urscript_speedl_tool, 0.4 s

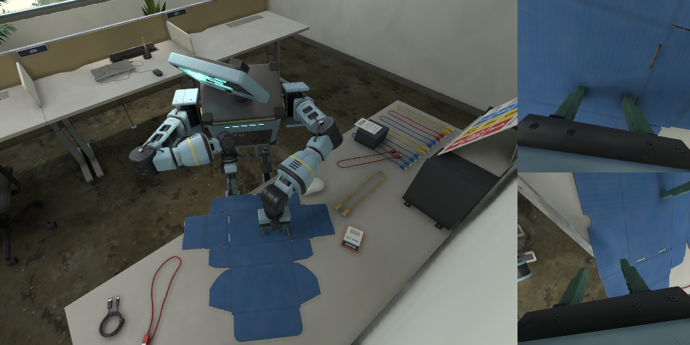R -131 864 689, 10 90 -43, 10 -44 -89, 56. L 25 898 502, 0 100 -1, 100 0 10, 64. Base. Camera 912, -3 74 67, 100 4 0

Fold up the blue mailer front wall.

speedl(in_tool([-0.011, -0.015, 0.004, -0.10, 0.00, -0.01]), a=5) # right
rq_move(126) # right
speedl(in_tool([0.039, -0.024, 0.003, 0.00, 0.00, 0.06]), a=5) # left
rq_move(105) # left
set_base([0.000, 0.000, 0.000])
